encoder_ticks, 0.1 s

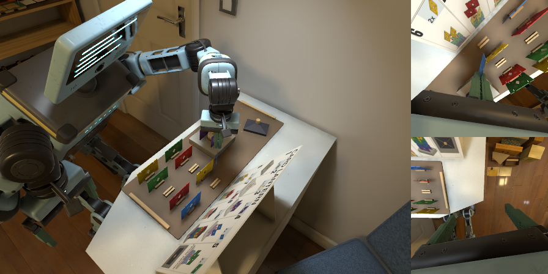R joints 164 62 -88 109 -61 115 -126, 422 -329 232, 0 0 -100, 0 -100 0, 110. L joints 146 18 -90 75 105 -99 -12, 589 86 139, 0 0 -100, -94 -34 0, 1. Torso joints 229. Base. Camera 782 -450 757, -28 64 -72, 90 43 3
3916,2755,1044,3288,1358,3362,613,110,3708,2255,1021,2902,3247,917,1910,1,229,0,0,2048

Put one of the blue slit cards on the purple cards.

3916,2755,1044,3288,1358,3362,613,110,3731,2299,1008,2948,3268,917,2012,0,229,0,0,2048
